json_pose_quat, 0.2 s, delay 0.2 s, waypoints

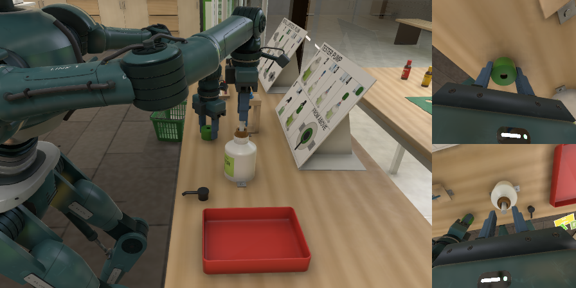R 521 11 1006, 0 1 -100, -1 -100 -1, 34. L 438 213 844, -1 0 -100, 65 -76 -1, 47. Base. Camera 430 -680 1317, 3 86 -50, 100 -3 0
{"right": {"position": [0.521, 0.011, 1.006], "rotation": [0.004, -1.000, 0.004, 0.001], "gripper": 0.034}, "left": {"position": [0.438, 0.213, 0.844], "rotation": [0.004, -0.939, -0.344, 0.004], "gripper": 0.047}, "base": [0.000, 0.000, 0.000]}

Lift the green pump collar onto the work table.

{"right": {"position": [0.521, 0.011, 0.979], "rotation": [0.000, -1.000, 0.000, 0.000]}, "left": {"position": [0.438, 0.214, 0.837], "gripper": 0.037}}
